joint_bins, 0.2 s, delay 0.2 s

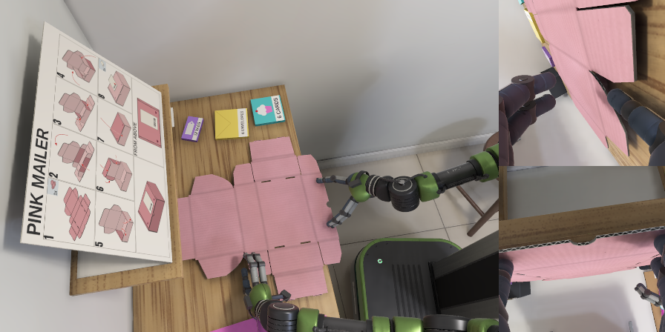R joints -16 -27 103 -62 -49 -31, 449 -196 834, 78 18 -60, -19 98 6, 126, tips 0 -76 145, 12 74 147, -12 74 147. L joints -6 23 57 21 -53 -88, 686 8 868, 33 -86 -40, 28 49 -82, 48, tips 0 33 146, 12 -32 147, -12 -32 147. Torso joints 699. Base. Camera 620 217 1966, 6 -43 -90, -100 -2 -5

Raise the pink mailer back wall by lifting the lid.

128 128 128 128 128 128 255 128 128 128 128 128 128 128 128 128 121 135 116 125 135 135 97 128 128 128 128 128 128 128 128 128 128 128 128 128
